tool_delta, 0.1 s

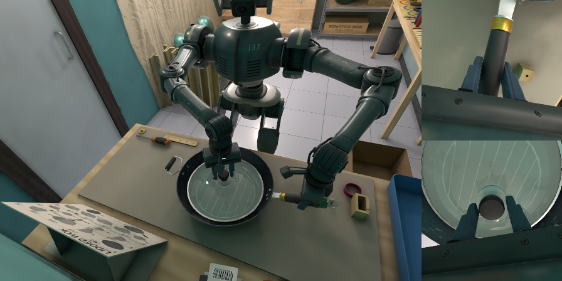R -19 617 470, 0 100 0, -99 0 -16, 44. L 218 639 366, -11 99 6, 39 -1 92, 30. Base. Camera 748, -7 69 72, 100 10 0

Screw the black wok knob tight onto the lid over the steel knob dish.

R500500500500500500496 L500500500500500500495
